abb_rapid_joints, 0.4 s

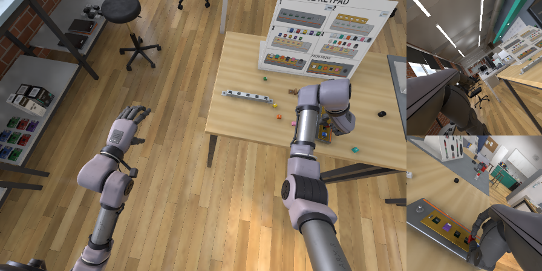R joints 42 4 57 -34 -102 90, 592 -416 47, 0 0 -100, -16 -99 0, 4, tips 15 30 109, 21 54 111, 5 45 63, -12 42 56, -28 39 51. L joints -25 11 138 7 -36 6, 428 271 108, 63 -10 -77, -77 5 -63, 96, tips 15 12 123, 26 -105 124, 5 -106 125, -16 -106 122, -40 -102 103. Torso joints 455. Base. Camera 215 11 683, 36 7 -93, 20 -98 0
T_ROB_R: MoveAbsJ [42.1,4.2,57.3,-34.3,-101.7,90.0], vmax, fine, tool0;
T_ROB_R: g_MoveTo 3.8;
T_ROB_R: Set_thumb [15.2,30.5,108.9];
T_ROB_R: Set_index [21.4,53.7,110.7];
T_ROB_R: Set_middle [5.0,44.9,63.2];
T_ROB_R: Set_ring [-11.7,42.1,56.5];
T_ROB_R: Set_little [-27.6,39.5,51.2];
T_ROB_L: MoveAbsJ [-25.1,10.6,138.1,6.6,-36.1,6.4], vmax, fine, tool0;
T_ROB_L: g_MoveTo 96.0;
T_ROB_L: Set_thumb [15.0,12.0,123.1];
T_ROB_L: Set_index [25.9,-105.5,124.4];
T_ROB_L: Set_middle [5.0,-106.2,125.3];
T_ROB_L: Set_ring [-16.1,-106.3,121.7];
T_ROB_L: Set_little [-39.7,-102.0,103.2];
Set_torso [455.4];
Set_base [0.0,0.0,0.0];

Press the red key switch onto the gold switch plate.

T_ROB_R: MoveAbsJ [45.6,4.6,50.4,-33.3,-104.1,99.0], vmax, fine, tool0;
T_ROB_R: g_MoveTo 0.3;
T_ROB_R: Set_thumb [16.4,40.2,105.2];
T_ROB_R: Set_index [20.4,43.7,103.8];
T_ROB_R: Set_middle [5.0,44.9,63.1];
T_ROB_R: Set_ring [-11.6,42.1,56.4];
T_ROB_R: Set_little [-27.4,39.5,51.1];
T_ROB_L: Set_index [25.9,-105.4,124.4];
